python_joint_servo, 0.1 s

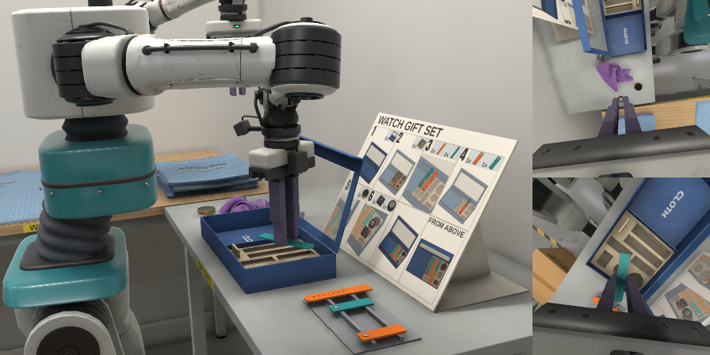R joints 91 36 -105 121 -97 78 -39, 356 -121 86, 0 0 -100, 83 56 0, 21. L joints 130 69 -106 114 112 -104 -39, 370 329 313, 0 0 -100, -100 -8 0, 12. Torso joints 386. Base. Camera 84 -1127 447, 23 95 -23, 97 -24 -4
right.servo_j([1.593, 0.635, -1.825, 2.113, -1.686, 1.360, -0.678])
right.gripper.move(0.021)
left.servo_j([2.274, 1.196, -1.848, 1.981, 1.952, -1.818, -0.689])
left.gripper.move(0.012)
torso.move(0.386)
base.move(0.000, 0.000, 0.000)

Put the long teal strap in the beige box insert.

right.servo_j([1.602, 0.480, -1.830, 2.053, -1.658, 1.346, -0.989])
right.gripper.move(0.010)
left.servo_j([2.274, 1.196, -1.848, 1.980, 1.953, -1.818, -0.690])
